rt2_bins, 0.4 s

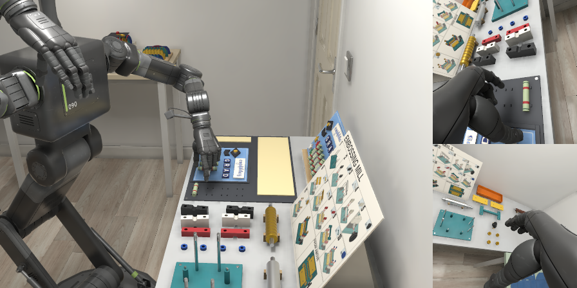R 425 -408 526, -1 0 -100, 100 0 -1, 96, tips 15 -12 123, 21 106 124, 4 106 125, -13 107 122, -28 104 102. L 401 143 56, -8 -5 -100, -76 65 3, 55, tips 15 1 124, 15 -94 125, 6 -44 74, -10 -41 66, -21 -39 60. Base. Camera 1080 -1048 818, -42 80 -44, 89 45 -2

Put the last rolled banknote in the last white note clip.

0 128 128 128 128 128 128 0 128 128 128 128 128 128 128 128 128 128 128 128 128 128 128 125 109 121 122 129 68 110 128 128 128 128 128 128 128 128 128 128 128 128 128 128 128 128 128 128
